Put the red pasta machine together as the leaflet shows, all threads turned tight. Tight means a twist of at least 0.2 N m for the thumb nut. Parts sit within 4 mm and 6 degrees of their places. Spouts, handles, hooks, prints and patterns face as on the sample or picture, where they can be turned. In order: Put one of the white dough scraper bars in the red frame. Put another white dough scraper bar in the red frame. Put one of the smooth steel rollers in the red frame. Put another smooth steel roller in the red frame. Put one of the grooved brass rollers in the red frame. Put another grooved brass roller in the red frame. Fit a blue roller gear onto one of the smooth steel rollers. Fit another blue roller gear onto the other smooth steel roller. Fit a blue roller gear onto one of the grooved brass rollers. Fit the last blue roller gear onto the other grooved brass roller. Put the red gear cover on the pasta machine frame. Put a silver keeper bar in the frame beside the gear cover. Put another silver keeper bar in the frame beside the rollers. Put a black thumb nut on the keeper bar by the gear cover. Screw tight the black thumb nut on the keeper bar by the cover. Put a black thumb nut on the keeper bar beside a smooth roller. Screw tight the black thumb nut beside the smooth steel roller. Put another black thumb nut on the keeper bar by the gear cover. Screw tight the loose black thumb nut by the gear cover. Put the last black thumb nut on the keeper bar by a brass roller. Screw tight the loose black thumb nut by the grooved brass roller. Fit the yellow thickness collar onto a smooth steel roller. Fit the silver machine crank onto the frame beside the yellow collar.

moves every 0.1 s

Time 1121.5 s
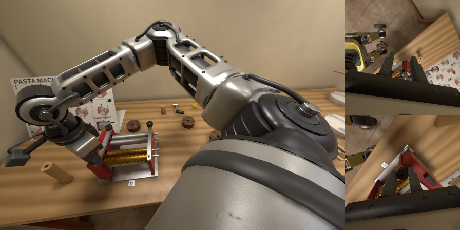C542 R440584291500600500414500551026e494514336 L403514233500600500433500574037e403489167 E448542

R500500500500513500500
hold
hold
R500500500500498500510
R500500500500494500508e500496499
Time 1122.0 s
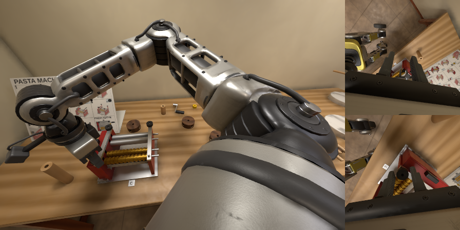C542 R440584291500600500416500554036e494513336 L403514233500600500433500574037e403489167 E448542

R500500500500475500500
R500500500500455500500
R500500501500446500500
R500500501500444500500
R500500500500443500500
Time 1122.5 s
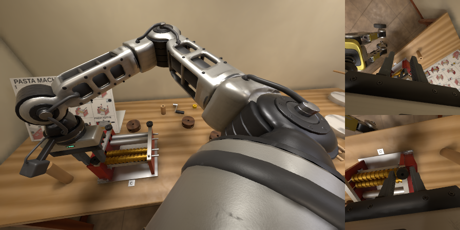C542 R440584291500600500404500471034e494515336 L403514233500600500433500574037e403489167 E448542

R500501499500443500500
R500500500500443500500e501501501
R500500500500443500500
R500500500500444500500
R500500500500444500500
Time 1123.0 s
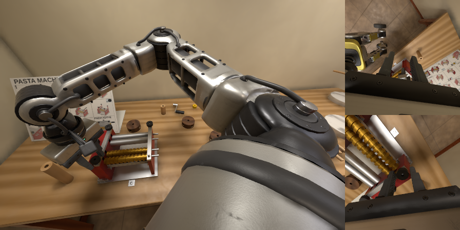C542 R440584291500600500477500403034e494517336 L403514233500600500433500574037e403489167 E448542

R500500500500443500500
R500500500500443500500
R500500500500443500500e501501501
R500500500499443500500
R500500500500444500500
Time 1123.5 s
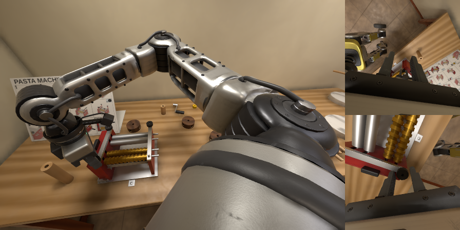C542 R440584291500600500574500432034e494519337 L403514233500600500433500574037e403489167 E448542

R500500500500444500500
R500500500500443500500
R500500501500443500500
R500500500500443500500e500500500
R500500500500443500500
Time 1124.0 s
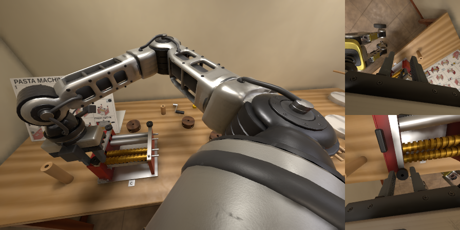C542 R440585291500600500595500530034e494521337 L403515233500600500433500574037e403489167 E448542

R500500500500444500500
R500500500500444500500
R500500500500443500500
R500500500500443500500
R500500500500443500500e499500499
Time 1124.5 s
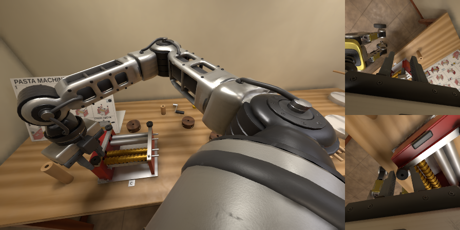C542 R440585291500600500521500598034e494523338 L403515233500600500433500574037e403489167 E448542

R500500500500447500466
R500500500500466500500
R500500500500490500500
R500500500500520500500
R500500500500544500500
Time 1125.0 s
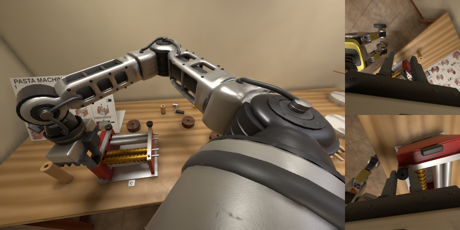C542 R440584291500600500503500600026e494522338 L403514233500600500433500574037e403488167 E448542

R500500500500555500500
R500500500500557500500e498495498
R500500500500557499500
R500500500500557499500
R500500500500557500500
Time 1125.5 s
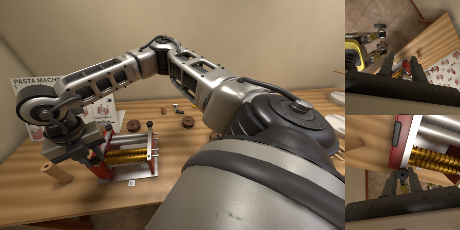C542 R440584291500600500588500547026e494521337 L403514233500600500433500574037e403488167 E448542

R500500500500557500500
R500500501500557500500e500494499
R500500501500557500500
R500500500500558500500
R500500500500558500500
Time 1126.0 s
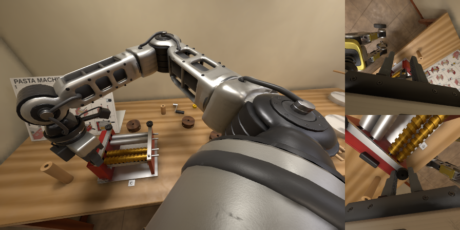C542 R440584291500600500584500446026e494519337 L403514233500600500433500574037e403488167 E448542

R500500500500557499500
R500500500500557499500
R500500500500557500500
R500500500500557500500e500493499
R500500500500557500500
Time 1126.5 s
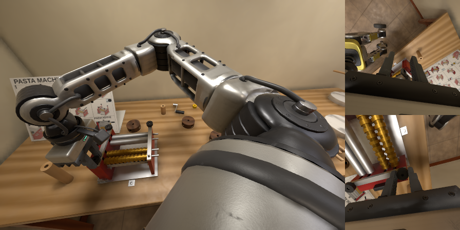C542 R440584291500600500505500400026e494518337 L403514233500600500433500574037e403488167 E448542

R500500500500557500500
R500500500500557500500
R500500500500557500500
R500500500500557500500
R500500500500557500500e500494499
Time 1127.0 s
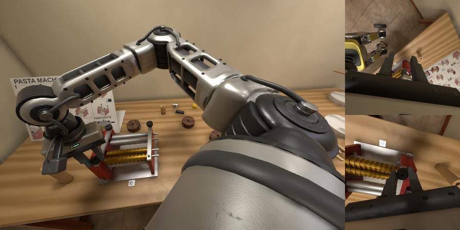C542 R440585291500600500411500455026e494516336 L403514233500600500433500574037e403489167 E448542

R500500500500557500500
R500500500500557500500
R500500500500557500500
R500500500500554500500e500492498
R500500500500534500500
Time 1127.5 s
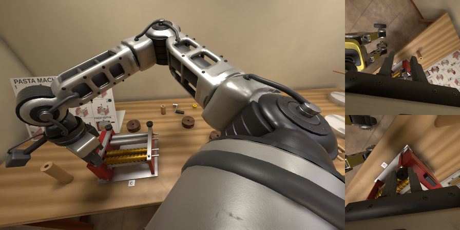C542 R440585291500600500411500545026e494513336 L403514233500600500433500574037e403489167 E448542

R500500500500513500500
R500500500500502500500
hold
R500500500500499500510
R500500500500499500508
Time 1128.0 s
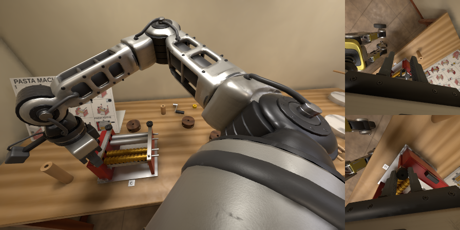C542 R440584291500600500416500554035e494512335 L403514233500600500433500574037e403488167 E448542

R500500500500495500500
R500500500500475500500
R500500500500455500500
R500500500500445500500
R500500500500444500500
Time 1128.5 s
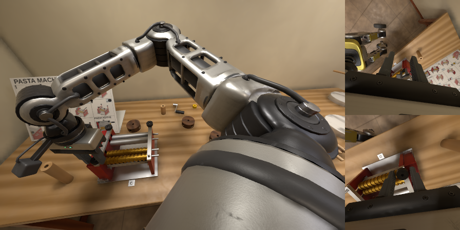C542 R440584291500600500400500491034e494514336 L403514233500600500433500574037e403488167 E448542

R500500500500443500500
R500500500500443500500
R500500500500443500500e501501501
R500500500500444500500
R500500500500444500500
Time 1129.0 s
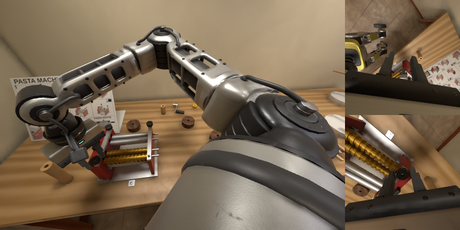C542 R440584291500600500458500409034e494516336 L403514233500600500433500574037e403488167 E448542

R500500501500443500500
R500500501500443500500
R500500500500443500500
R500500500500443500500e500500500
R500500500500444500500
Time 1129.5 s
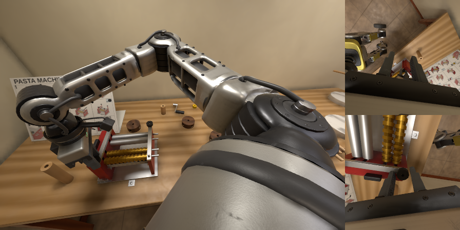C542 R440584291500600500558500419034e494519337 L403514233500600500433500574037e403489167 E448542

R500500500500444500500
R500501500500443500500
R500500500500443500500
R500500500500443500500
R500500500500443500500
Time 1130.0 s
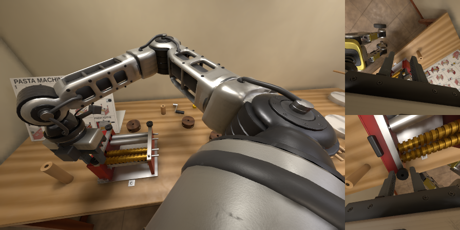C542 R440585291500600500600500499034e494521337 L403514233500600500433500574037e403489167 E448542

R500500500500444500500e500500500
R500500500500444500500
R500500500500443500500
R500500500500443499500
R500500500500443500500
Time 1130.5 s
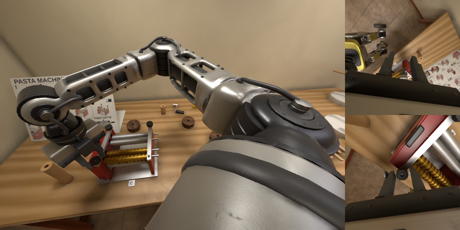C542 R440585291500600500550500586034e494522337 L403514233500600500433500574037e403489167 E448542

R500500499500443500500
R500500500500447500466e500499500
R500500500500466500500
R500500500500490500500
R500500500500520500500
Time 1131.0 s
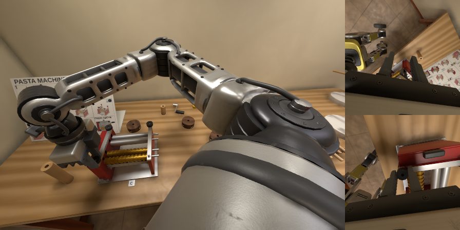C542 R440585291500600500482500598025e494523338 L403515233500600500433500574037e403489167 E448542

R500500500500545500500
R500500500500555500500
R500500500500557500500
R500500500500557500500e498495498
R500500500500557500500
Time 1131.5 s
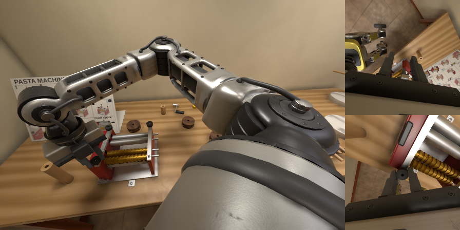C542 R440585291500600500576500565025e494522337 L403515233500600500433500574037e403489167 E448542

R500500500500557500500
R500500501500557500500
R500500500500557500500
R500500500500558500500e500494499
R500500500500557500500
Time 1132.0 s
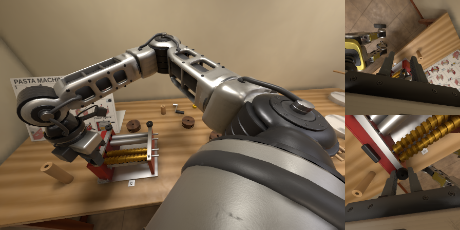C542 R440585291500600500594500465025e494520337 L403514233500600500433500574037e403488167 E448542

R500500500500557500500
R500500500500557500500
R500500500500557500500
R500500500500557500500
R500500500500558500500e499496499
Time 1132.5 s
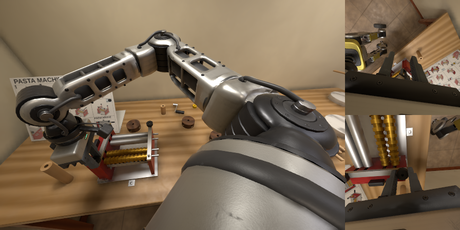C542 R440585291500600500516500401025e494519337 L403514233500600500433500574037e403488167 E448542

R500500500500558500500
R500500500500557500500
R500500500500557500500e500495499
R500500500500557500500
R500500500500557500500
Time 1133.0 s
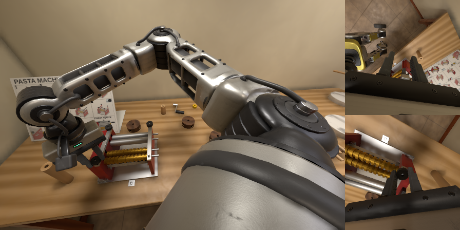C542 R440585291500600500422500438025e494517336 L403515233500600500433500574037e403489167 E448542

R500500500500557500500
R500500500500557500500e500494499
R500500500500557500500
R500500500500557500500
R500500500500553500500
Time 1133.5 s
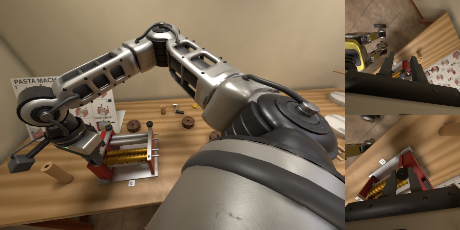C542 R440585291500600500407500537025e494514336 L403515233500600500433500574037e403489167 E448542

R500500500500534500500
hold
R500500500500502500500
hold
R500500500500500500510
R500500500500499500509
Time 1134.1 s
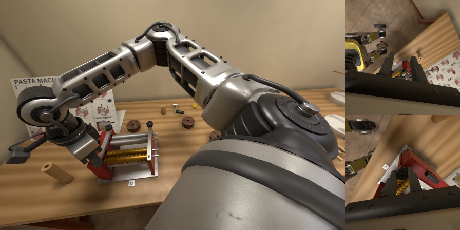C542 R440585291500600500416500555030e494514336 L403515233500600500433500574037e403489167 E448542

R500500500500494500500
R500500500500474500500
R500500500500453500500e501501501
R500500500500442500500
R500500500500440500500
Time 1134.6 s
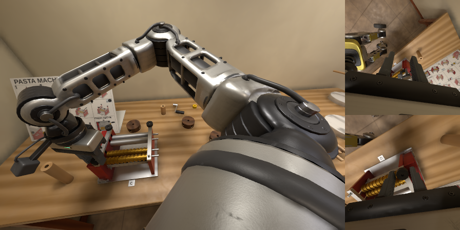C542 R440585291500600500401500510034e494515336 L403515233500600500433500574037e403489167 E448542

R500500501500440500500
R500500501500440500500
R500500500500440500500
R500500500500441500500e501502501
R500500500500441500500
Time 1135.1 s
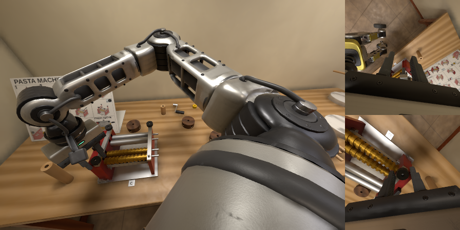C542 R440585291500600500456500410034e494518337 L403515233500600500433500574037e403489167 E448542

R500500500500440500500
R500500500499440500500
R500500500499440500500e501502501
R500500500500440500500
R500500500500444500466
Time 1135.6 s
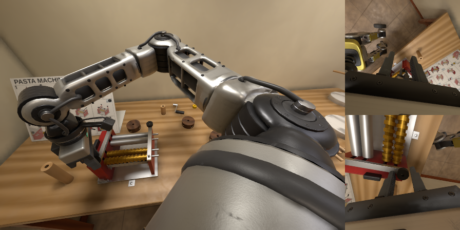C542 R440585291500600500561500421034e494519337 L403515233500600500433500574037e403489167 E448542

R500501500500464500500
R500500500500488500500
R500500500500516500500
R500500500500537500500
R500500500500545500500
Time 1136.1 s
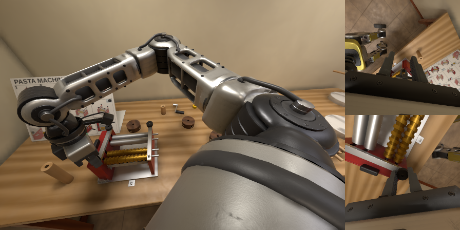C542 R440585291500600500565500424024e494520337 L403515233500600500433500574037e403489167 E448542

R500500500500543500500e500495499
R500500500500528500500
hold
hold
hold
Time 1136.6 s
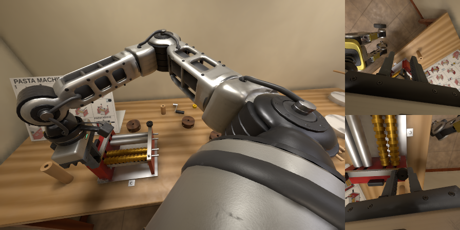C542 R440585291500600500529500404024e494518337 L403514233500600500433500574037e403488167 E448542

R500500500500510500500
R500500500500519500500
R500500500500523500500
R500500500500522500500
R500500500500517500500
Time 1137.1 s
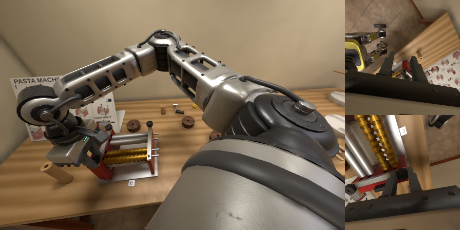C542 R440585291500600500499500400024e494518337 L403514233500600500433500574037e403488167 E448542

R500500500500511500500
R500500500500508500500
R500500500500508500500
R500500500500508500500
R500500500500509500500
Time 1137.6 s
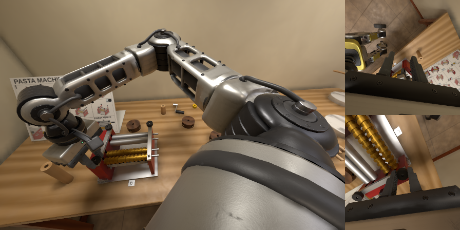C542 R440585291500600500481500402024e494518337 L403514233500600500433500574037e403488167 E448542

R500500501500514500500
R500500501500519500500
R500500501501516500500
R500500501500511500500
R500500501500508500500
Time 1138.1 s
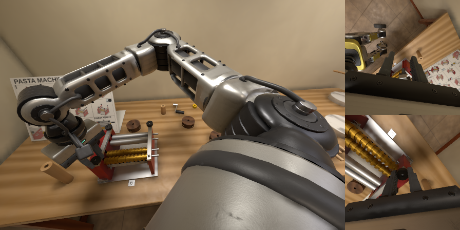C542 R440585291500600500458500409024e494518337 L403514233500600500433500574037e403488167 E448542

R500500501501508500500
R500500501500508500500
R500500501500508500500
R500500501501507500500
R500500501500507500500
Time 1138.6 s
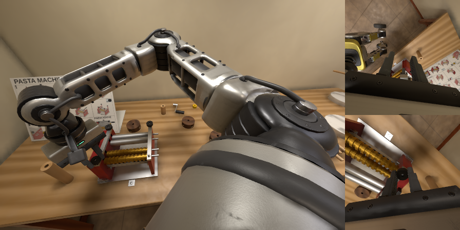C542 R440585291500600500444500417024e494518337 L403514233500600500433500574037e403488167 E448542

R500500501500508500500
R500500501500508500500e500494499
R500500501500508500500
R500500501500508500500
R500500501500508500500
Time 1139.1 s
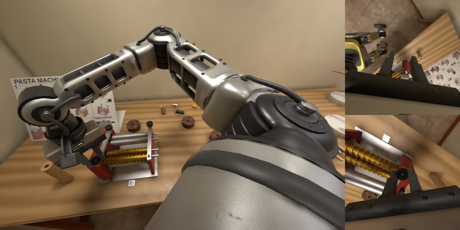C542 R440585291500600500432500427024e494516337 L403514233500600500433500574037e403489167 E448542

R500500501500507500500
R500500501500507500500
R500500501500508500500
R500500501500508500500
R500500501500509500500
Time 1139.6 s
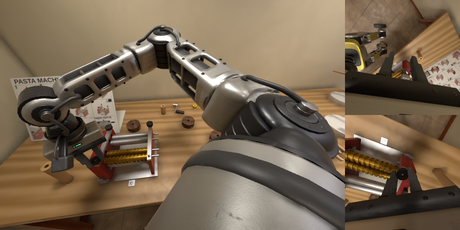C542 R440585291500600500423500437024e494516337 L403514233500600500433500574037e403489167 E448542

R500500501500514500500
R500500501500519500500
R500500501500517500500
R500500501500512500500
R500500501500509500500
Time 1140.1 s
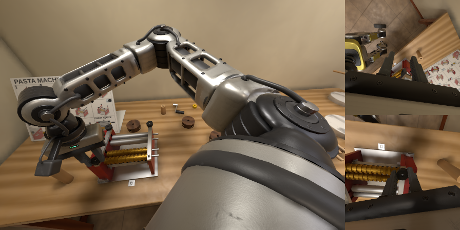C542 R440585291500600500409500459024e494516336 L403514233500600500433500574037e403489167 E448542

R500500501500508500500
R500500501500508500500
R500500500500498500500
hold
hold
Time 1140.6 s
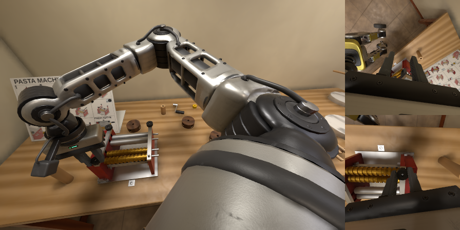C542 R440585291500600500407500463024e494516336 L403514233500600500433500574037e403489167 E448542

hold
hold
R500500500500504500500
R500500500500508500500
R500500500500507500500
R500500500500504500500
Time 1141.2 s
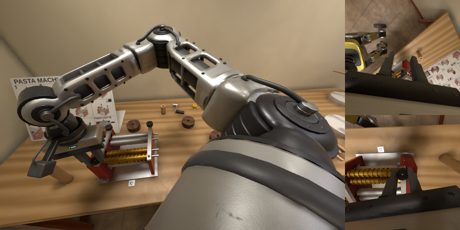C542 R440585291500600500405500469024e494516336 L403514233500600500433500574037e403489167 E448542

hold
hold
R500500500500505500500
R500500500500508500500
R500500500500506500500
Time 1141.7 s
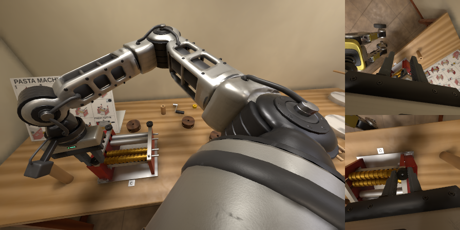C542 R440585291500600500403500476024e494516336 L403514233500600500433500574037e403489167 E448542

hold
hold
R500500500500505500500
R500500500500508500500
R500500500500506500500
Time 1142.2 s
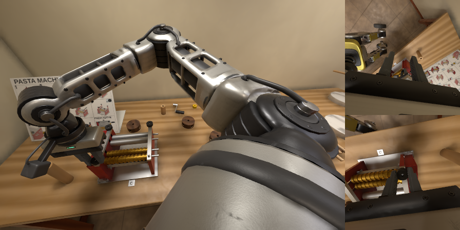C542 R440585291500600500402500482024e494516336 L403514233500600500433500574037e403489167 E448542

R500500500500503500500
hold
hold
R500500500500501500512
hold
hold
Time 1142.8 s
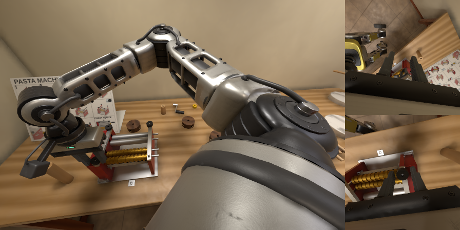C542 R440585291500600500401500484036e494515336 L403514233500600500433500574037e403489167 E448542

hold
R500496500
R500489500
R500482500
R500476500
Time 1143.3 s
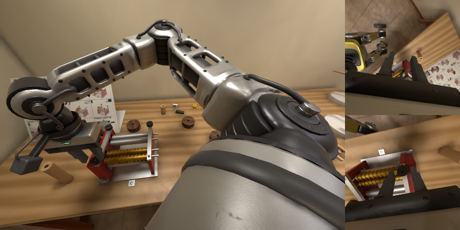C542 R440579291500600500401500484036e495513336 L403514233500600500433500574037e403489167 E448542

R500477500500500500511
R500485500
R500494501
R500498500
hold
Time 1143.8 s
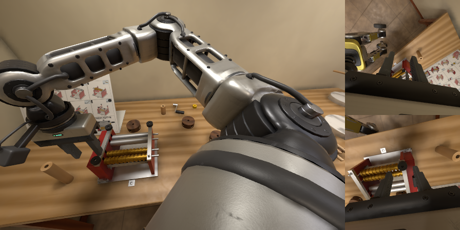C542 R440574291500600500401500484047e496510336 L403514233500600500433500574037e403489167 E448542

hold
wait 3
B500500497
B500500487
B500500472
R501500501 B500500457
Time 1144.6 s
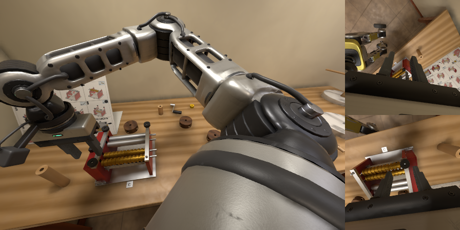C542 R440574291500600500401500484047e496510336 L403515233500600500433500574037e403489167 E448542

R501500502 L501500502 B500500445
B500500436
R500500501500501500500 L500500501 B500500430
B500500427
B500500427
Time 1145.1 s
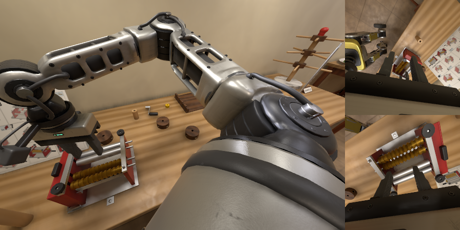C542 R440574291500600500401500485047e496510336 L403514234500600500433500574037e403488168 E448542

B500500430
B500500437
B500500446
R500500499 B500500458
L500500499 B500500471
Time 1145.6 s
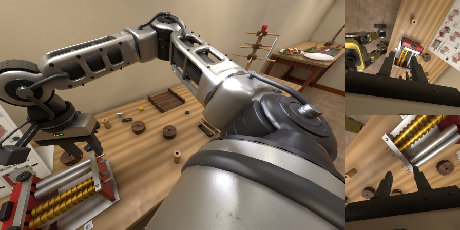C542 R440574291500600499401500485047e497510336 L403514234500600500433500574037e402488169 E448542

B500500486
R499500499500499500500 L500500498
hold
hold
hold
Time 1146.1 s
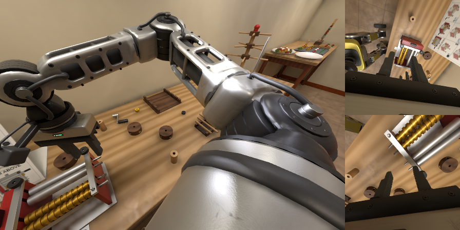C542 R440574291500600499401500484047e496510336 L403515233500600500433500574037e403489167 E448542

R506502507500502500500
R513504515500504500500
R521507526500507500500
R528510535500509500500
R534511542500511500500
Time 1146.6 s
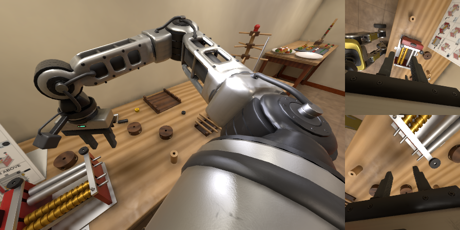C542 R448577301499600499400499494047e507513342 L403515233500600500433500574037e403489167 E448542

R537511544500512500500
R537512545500512499500
R537512545500512499500
R537513545500512499500e551509501
R537512545501512500500
